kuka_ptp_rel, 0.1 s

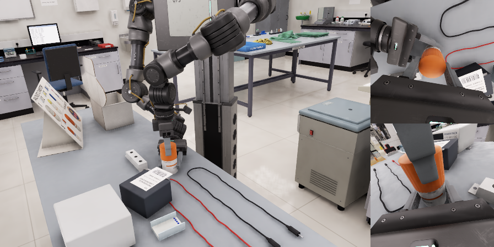R joints 20 7 -101 72 65 -26 -145, 456 17 29, 91 30 -28, 31 -95 0, 56. L joints 80 -2 -116 86 -63 -8 118, 452 15 98, 0 0 -100, 86 50 0, 58. Torso joints 886. Base. Camera 1265 486 580, -83 -40 -38, -41 91 -6

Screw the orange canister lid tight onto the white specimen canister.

R: GRIP(46.5)
L: PTP_REL {A1 1.32, A2 -0.82, A3 -2.42, A4 0.23, A5 2.30, A6 1.34, A7 -10.94}
L: GRIP(47.9)
